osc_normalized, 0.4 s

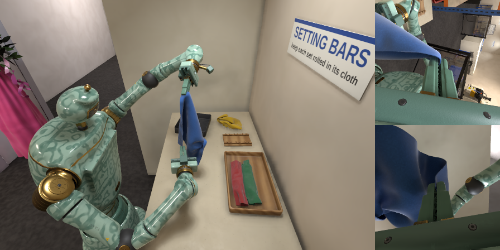R 525 37 197, -13 99 7, -99 -13 1, 2. L 548 86 460, -20 -85 -50, -28 -44 86, 2. Base. Camera 614 -609 786, -7 82 -57, 100 5 -5

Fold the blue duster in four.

[0.000, 0.000, 0.000, 0.000, 0.000, 0.000, 1.00, 0.000, 0.000, 0.000, 0.000, 0.000, 0.000, 0.96, 0.000, 0.000, 0.000]
